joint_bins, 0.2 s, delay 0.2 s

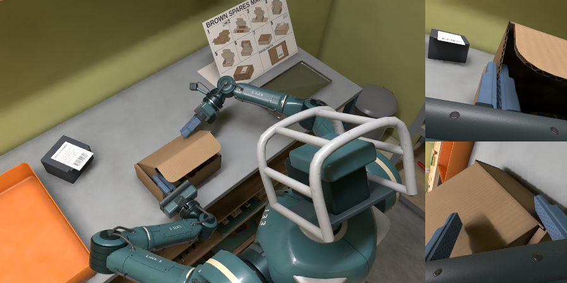R joints 69 30 -69 59 -50 66 -26, 592 -74 107, 1 89 -45, 60 -37 -71, 94. L joints 79 26 -124 117 -28 -107 122, 498 104 116, 99 6 11, 5 -100 7, 2. Torso joints 334. Base. Camera -105 413 1131, 46 -41 -79, -65 -76 1

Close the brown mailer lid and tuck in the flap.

128 128 128 128 128 128 128 218 128 128 129 128 129 128 127 56 128 128 128 128
